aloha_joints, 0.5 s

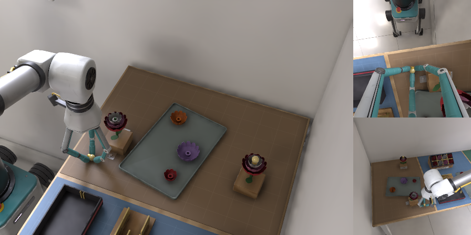R joints 144 21 -109 131 115 -65 43, 455 33 815, 0 1 -100, 55 83 1, 12, tips 0 -12 198, 11 7 199, -11 7 199. Torso joints 143. Camera 923 -502 1787, -26 59 -76, 90 44 3
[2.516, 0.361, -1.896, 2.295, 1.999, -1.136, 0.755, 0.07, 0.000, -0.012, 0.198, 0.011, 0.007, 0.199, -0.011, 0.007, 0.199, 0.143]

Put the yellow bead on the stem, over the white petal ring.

[2.545, 0.421, -1.921, 2.347, 2.008, -1.139, 0.734, 0.00, 0.000, -0.008, 0.197, 0.005, 0.003, 0.197, -0.006, 0.003, 0.197, 0.142]
